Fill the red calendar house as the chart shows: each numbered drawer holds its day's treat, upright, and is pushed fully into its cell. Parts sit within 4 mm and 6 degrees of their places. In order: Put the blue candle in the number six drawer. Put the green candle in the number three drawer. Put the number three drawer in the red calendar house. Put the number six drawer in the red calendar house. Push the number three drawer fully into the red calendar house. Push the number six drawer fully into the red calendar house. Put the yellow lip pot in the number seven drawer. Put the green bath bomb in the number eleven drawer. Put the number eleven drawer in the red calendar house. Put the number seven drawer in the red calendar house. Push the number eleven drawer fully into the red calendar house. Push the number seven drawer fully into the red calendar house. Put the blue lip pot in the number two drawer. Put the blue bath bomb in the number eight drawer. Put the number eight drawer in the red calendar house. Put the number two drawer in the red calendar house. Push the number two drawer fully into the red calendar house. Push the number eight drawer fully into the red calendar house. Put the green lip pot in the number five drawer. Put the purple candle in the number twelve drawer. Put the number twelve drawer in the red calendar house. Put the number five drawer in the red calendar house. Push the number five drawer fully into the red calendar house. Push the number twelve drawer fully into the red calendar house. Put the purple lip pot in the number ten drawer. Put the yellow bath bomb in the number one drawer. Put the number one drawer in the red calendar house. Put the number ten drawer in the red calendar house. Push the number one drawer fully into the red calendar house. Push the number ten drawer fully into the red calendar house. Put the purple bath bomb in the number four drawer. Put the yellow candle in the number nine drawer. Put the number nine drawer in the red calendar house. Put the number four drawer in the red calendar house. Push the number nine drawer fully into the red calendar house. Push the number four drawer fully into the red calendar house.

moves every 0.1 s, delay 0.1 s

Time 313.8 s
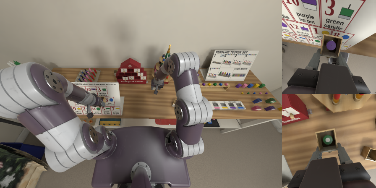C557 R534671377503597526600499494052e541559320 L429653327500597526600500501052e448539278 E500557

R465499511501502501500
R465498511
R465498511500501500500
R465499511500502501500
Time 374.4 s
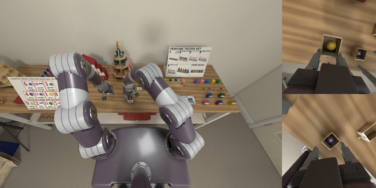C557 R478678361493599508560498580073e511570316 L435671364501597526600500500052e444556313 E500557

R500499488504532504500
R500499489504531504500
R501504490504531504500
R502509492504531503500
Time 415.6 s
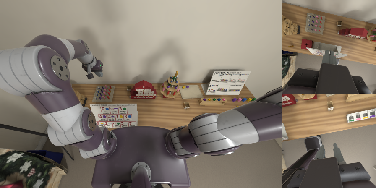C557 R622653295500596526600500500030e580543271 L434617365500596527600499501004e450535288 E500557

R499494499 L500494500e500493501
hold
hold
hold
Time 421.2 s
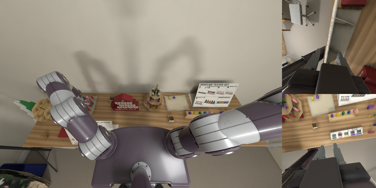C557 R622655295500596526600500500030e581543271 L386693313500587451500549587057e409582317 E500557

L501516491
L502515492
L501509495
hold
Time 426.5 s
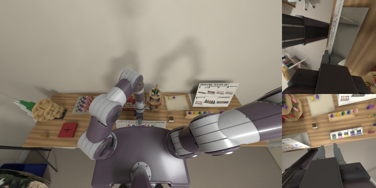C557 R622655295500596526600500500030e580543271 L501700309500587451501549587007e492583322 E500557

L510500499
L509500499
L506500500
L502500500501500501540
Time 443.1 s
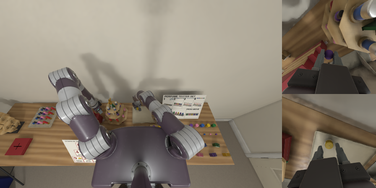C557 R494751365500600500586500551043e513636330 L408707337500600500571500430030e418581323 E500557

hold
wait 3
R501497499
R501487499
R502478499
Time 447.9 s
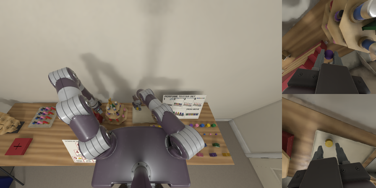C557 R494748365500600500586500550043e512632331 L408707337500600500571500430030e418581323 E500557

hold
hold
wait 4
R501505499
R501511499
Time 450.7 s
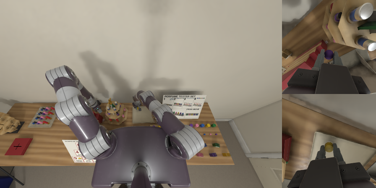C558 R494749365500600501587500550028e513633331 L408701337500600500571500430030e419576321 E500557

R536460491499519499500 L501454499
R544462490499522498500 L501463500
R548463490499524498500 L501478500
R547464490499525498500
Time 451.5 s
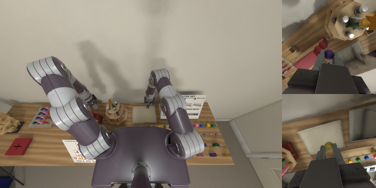C557 R526718359502600500600498492028e530593338 L407681338500600500571500430030e424560312 E500557

R548464489499525498500
R548464490499525498500
R548466489499525498500
R548469488499526498500
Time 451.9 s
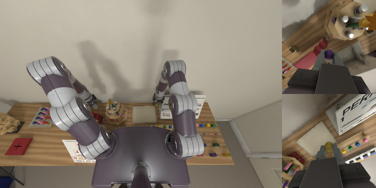C557 R545703355504600498590496457028e544578336 L407681338500600500571500430030e424560313 E500557

R551473485499528498500 L501499499
R553479483498530498500
R555485480498532498500
R554491479498532498500
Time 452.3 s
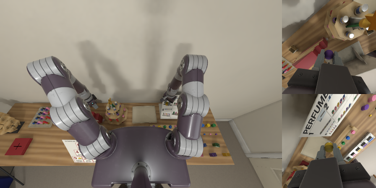C557 R566692349504600495567494426028e560568330 L407681338500600500571500430030e424560313 E500557

R554496477498533499500
R553498477498533499500
R547499479498529498500
R539499483499524498500
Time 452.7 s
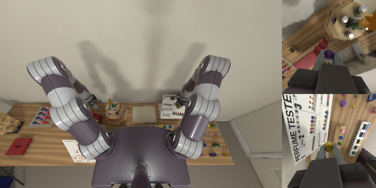C557 R587690341501600491526491404028e577566324 L407681338500600500571500430030e424560313 E500557

R524499489499514499500
hold
hold
hold
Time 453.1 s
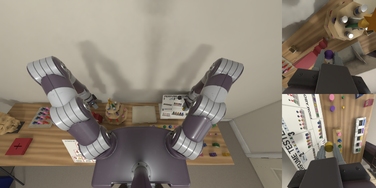C557 R598690336500599490504490401028e584567321 L407681338500600500571500430030e423560313 E500557

hold
hold
L499499499
hold
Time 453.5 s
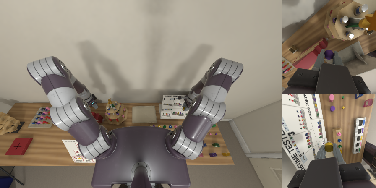C557 R598690336500599490504490401028e584567320 L407681338500600500571500430030e424560313 E500557

hold
hold
B500502500
B499507500
B497515500
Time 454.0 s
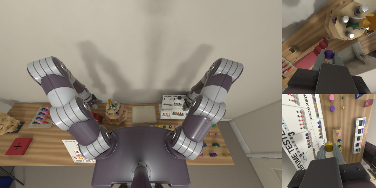C557 R598690336500599490504490401028e584567320 L406681338500600500571500430030e423560313 E500557

B495523500
B494531501
B493539501
B491546501
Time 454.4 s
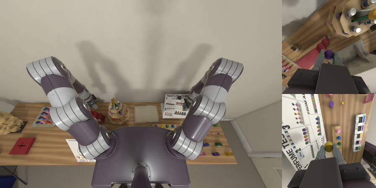C557 R597690336500599490504490401028e582567320 L405680338500600500571500430030e421560312 E500557

B490552500
B489558500
B488561501
B487565501
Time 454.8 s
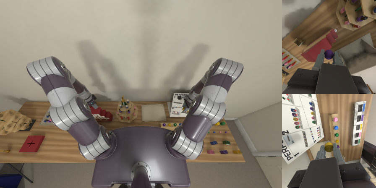C557 R597690336500599489504490401028e583567320 L406681338500600500571500430030e422560313 E500557

B487570501
B487572501
B486573501
B486572501
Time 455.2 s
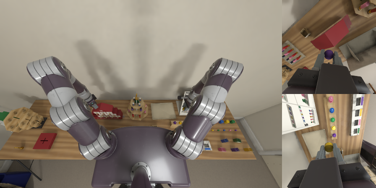C557 R597690336500599490504490401028e583567321 L406680338500600500571500430030e422560313 E500557

B486573501
B486571501
B487568501
B488565501
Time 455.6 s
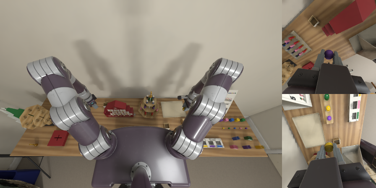C557 R598690336500599490504490401028e585567320 L407681338500600500571500430030e424560313 E500557

B489561500
B489555500
B490548501
B492542501
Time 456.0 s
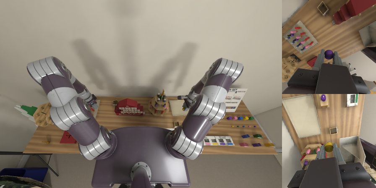C557 R598690336500599490504490401028e582567320 L407681338500600500571500430030e421560312 E500557

B493536500
B495528500
B496519500
B498511500
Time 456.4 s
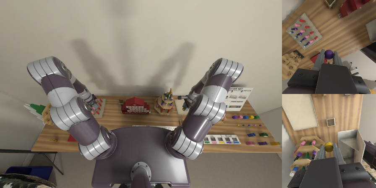C557 R599690336500599490504490401028e585567321 L407681338500600500571500430030e425560313 E500557

hold
hold
hold
hold
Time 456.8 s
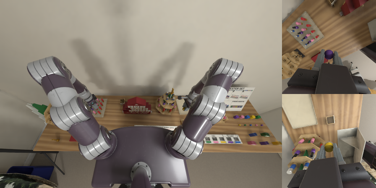C557 R599690336500599490504490401028e585567321 L407681338500600500571500430030e425560313 E500557

hold
hold
hold
hold
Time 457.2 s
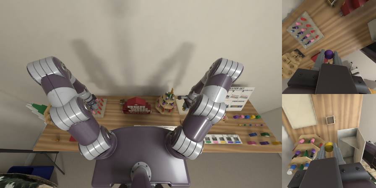C557 R598690336500599490504490401028e584567320 L406681338500600500571500430030e423560313 E500557

hold
R501500499 L501500499
R500504499e500505500 L500504499e500505500
R499509499e500511500 L499509499e500511500
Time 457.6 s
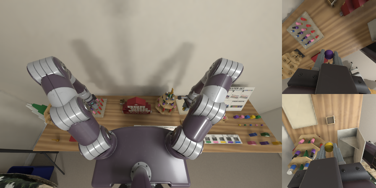C557 R598690336500599490504490401028e584567320 L406681338500600500571500430030e423560313 E500557

R499515499e499517500 L500515498e500517500
R500520499e500521501 L500520499e500521501
R500526499e501526502 L500526499e499526503
R500527499e501527502 L500527499e498527503
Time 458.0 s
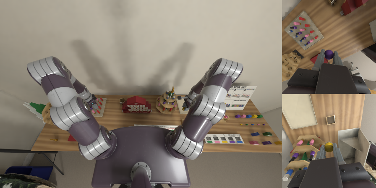C557 R598690336500599489504489401028e584568321 L407681338500600500571500430030e423561313 E500557

R500525499e501525501 L500525499e499525501
R500522499e500523500 L500522499e500523500
R500520498e500522500 L500520499e501522500
R500521498e500522500 L500521498e500522500
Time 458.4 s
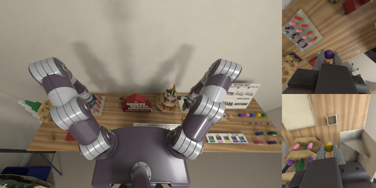C557 R598692336500599489504489401028e585569321 L406682338500600500571500430030e423561313 E500557

R500522499e500523501 L500521499e500522500
R500522500e500523501 L501522499e500523500
R500520500e500521500 L500521499e500522500
R500520499e500521500 L500520499e500521500
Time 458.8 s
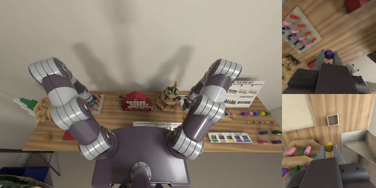C557 R598692336500599489504489401028e585570322 L406682338500600500571500430030e423563314 E500557

R500519498e500521499 L500519499e500521500
R500521498e500522500 L500520499e500522500
R500521499e500522500 L500521498e500522501
R500521499e500522501 L500521499e500522500
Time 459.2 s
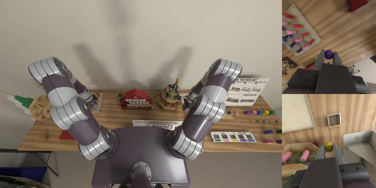C557 R598691336500599490504490401028e585568321 L406682338500600500571500430030e423561314 E500557

R500518500e499520500 L500519499e501520500
R500515499e498517498 L500515499e502517498
R500509499e498512497 L500509499e502512498
hold
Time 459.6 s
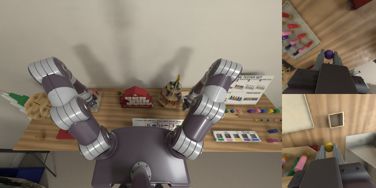C557 R598691336500599490504490401028e584568321 L406682338500600500571500430030e423561313 E500557

hold
hold
hold
L500500499
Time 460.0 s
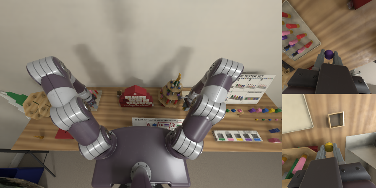C557 R598690336500599490504490401028e584567320 L406680338500600500571500430030e423560313 E500557

R504500497
R518502489
R532504481
R543507475
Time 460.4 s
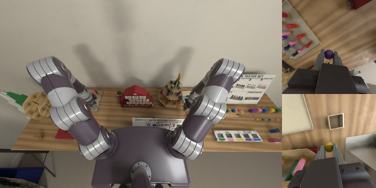C557 R601690335500599490504490401028e587567319 L407681338500600500571500430030e424560313 E500557

R545511475
R535519480500501499500
R521522487
R510514494
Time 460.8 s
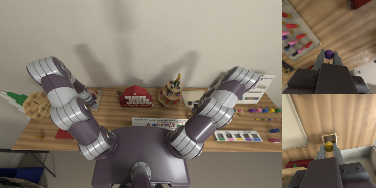C557 R617695326499599490504490401028e598573313 L406680338500600500571500430030e423560313 E500557

R503504498
hold
hold
hold
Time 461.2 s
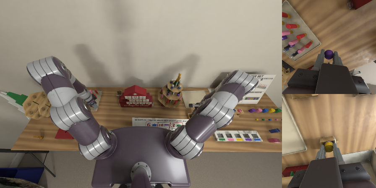C557 R620699324500599490503490401028e601576313 L406681338500600500571500430030e423560313 E500557

hold
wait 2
R499500499
hold
hold
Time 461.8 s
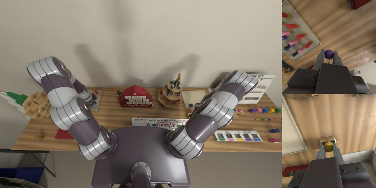C557 R619699324500599490503490401028e601576313 L406681338500600500571500430030e423560313 E500557

R496502499500501500500
R493506499500502500500
R492508499500502500500
R494508499500502500500
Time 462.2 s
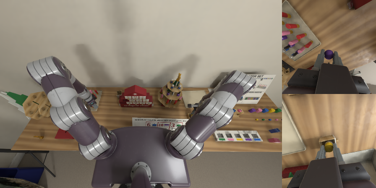C557 R618701324500599489502489401028e601577314 L406680338500600500571500430030e423560313 E500557

R496509499
R498509499
R499506499
R500502500
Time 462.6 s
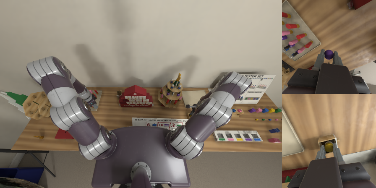C557 R616705324500599489500489401028e601580315 L406681338500600500571500430030e423560313 E500557

R500500501
R500499503
hold
hold
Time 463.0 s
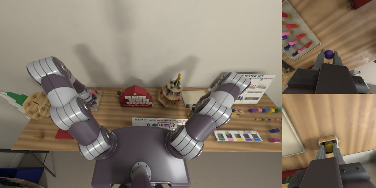C557 R616705325500599489500489401028e601581316 L406681338500600500571500430030e423560313 E500557

R500501499501500500500
R500503499502500499500
R500504499503500499500
R500504499
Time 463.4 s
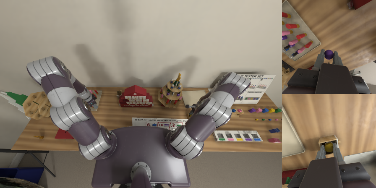C557 R616706325501600491500491400028e601582316 L406681338500600500571500430030e423560313 E500557

hold
R500500500501500500500
hold
R499499499
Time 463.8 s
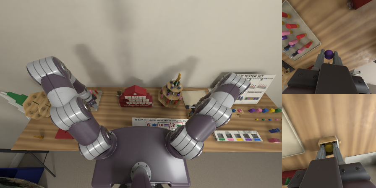C557 R616707325501600493500493400028e602582316 L406681338500600500571500430030e423560313 E500557

hold
R499502499504500501500
R500504499507500501500
R501503498506500501500
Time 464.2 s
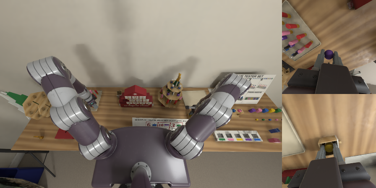C557 R616708325500600496500496400028e603583315 L406681338500600500571500430030e423560313 E500557

R501501498503500500515
R500500498500500500512
R499500499
R499500499500500500500
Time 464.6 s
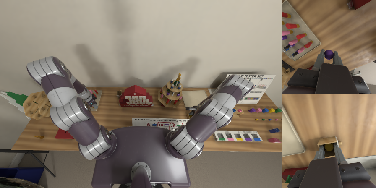C557 R617709325500600500500500400034e604583314 L406681338500600500571500430030e423560313 E500557

hold
hold
R500499499500500500494
hold
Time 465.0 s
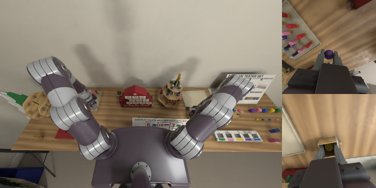C557 R616709325500600500500500400028e604583314 L406681338500600500571500430030e423560313 E500557

R500498499
R499496499
R499495499
R500494499
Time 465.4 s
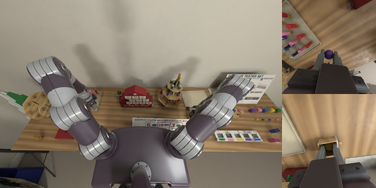C557 R616708325500600500500500400028e604582314 L406681338500600500571500430030e423560313 E500557

R500491499
R500482499
R501475498500499500500
R506477494501491497500
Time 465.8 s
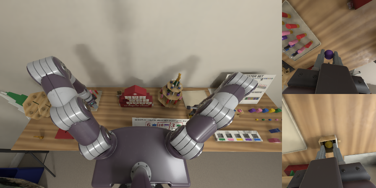C557 R616703325500600500500500400028e603579313 L406681338500600500571500430030e423560313 E500557

R513483490502481495540
R517489487502474493540
R519494485502472493539
R519496485503471493500
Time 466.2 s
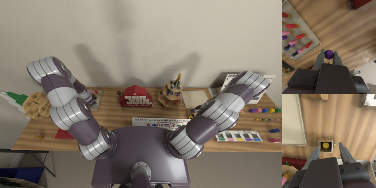C557 R622696320507600504528502404072e603572308 L406681338500600500571500430030e423560313 E500557

R519496485503471492500
R514496488504471492500
R506498491505471493500e503501481 Le500500501
R496500495506471495500e505502484
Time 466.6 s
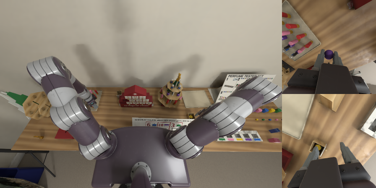C557 R628696315514598514566501425072e606571300 L406680338500600500571500430030e423560313 E500557

R488502497507472496500e506504487
R485503498508472497500e507506488
R483504498508471497500
R483504498508471497500
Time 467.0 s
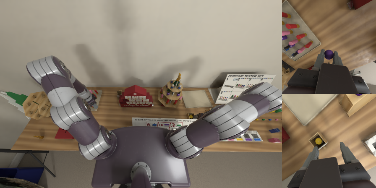C557 R624696314510595529591503459072e608572294 L406680338500600500571500430030e423560313 E500557

R483505498508472497500
R486509499507477497500
R489513498505483498500
R494509498502491499500
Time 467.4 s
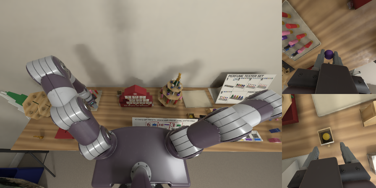C557 R618699314502591541600500495072e612576289 L406680338500600500571500430030e423560313 E500557

R498503499501497500500
hold
hold
hold
R500509504
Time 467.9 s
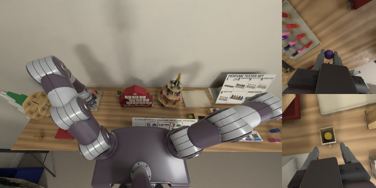C557 R617701314500591542600500500072e614579288 L406680338500600500571500430030e423560313 E500557

R500519509
R500522511
R501519510
R500511505
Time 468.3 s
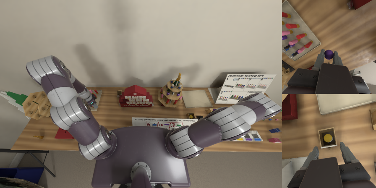C557 R617708317499591542600501500072e615586292 L406680338500600500571500430030e423560313 E500557

R499504501
hold
R500499499500500500460
R500499499500500500460
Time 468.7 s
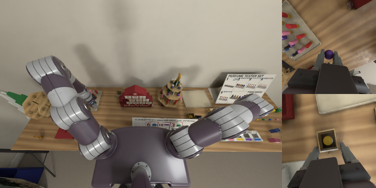C557 R617711319500591542600500500072e615589293 L406680338500600500571500430030e423560313 E500557

R500499499500500500460
R500499499500500500490
R500499499500500500490
R500499499500500500490
hold
